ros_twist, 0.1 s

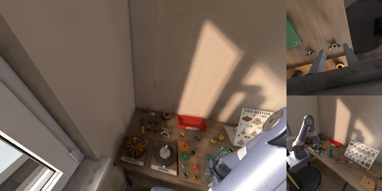R 296 -139 43, 1 0 -100, -100 -7 -1, 43. Base. Camera 25 179 764, 77 24 -59, 30 -95 0

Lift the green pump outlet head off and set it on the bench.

twist: {linear: {x: 0.004, y: -0.003, z: 0.246}, angular: {x: 0.00, y: 0.00, z: 0.00}}
gripper: {position: 0.070}
cmd_vel: {linear: {x: 0.000, y: 0.000}, angular: {z: 0.00}}
